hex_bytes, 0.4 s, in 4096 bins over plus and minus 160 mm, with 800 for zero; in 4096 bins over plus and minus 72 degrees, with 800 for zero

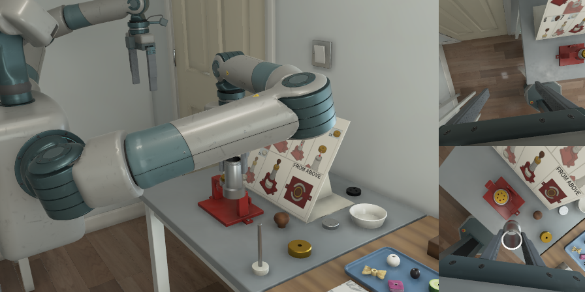R 16 465 1099, 0 100 -1, 93 0 -36, 47. L -265 331 1526, 0 100 0, 54 0 -84, 128. Base. Camera 651, -1 35 94, 100 4 0

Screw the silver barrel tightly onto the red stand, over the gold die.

AB56BE70B7F77FC703B617FE8047FE800800800000800800800
